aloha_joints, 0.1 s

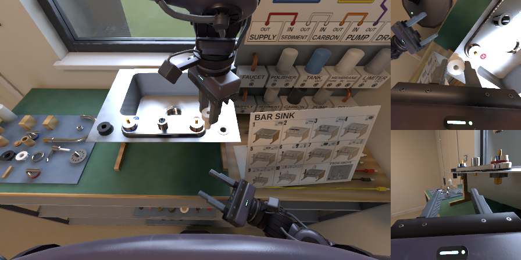R joints -30 61 -38 129 9 34 21, 287 -40 184, 46 86 20, 88 -47 0, 57. L joints 141 7 -110 100 -67 48 -56, 397 -36 353, -1 0 -100, 86 50 0, 31. Torso joints 763. Base. Head 0 53. Camera 127 -5 646, 60 0 -80, 0 -100 0
[2.459, 0.118, -1.917, 1.745, -1.176, 0.833, -0.975, 0.29, -0.525, 1.073, -0.657, 2.260, 0.166, 0.590, 0.370, 0.52, 0.763, 0.000, 0.000, 0.000, 0.000, 0.925]

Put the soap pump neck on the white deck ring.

[2.459, 0.125, -1.917, 1.751, -1.176, 0.831, -0.976, 0.00, -0.522, 1.069, -0.661, 2.261, 0.162, 0.585, 0.366, 0.52, 0.763, 0.000, -0.027, 0.001, 0.001, 0.924]
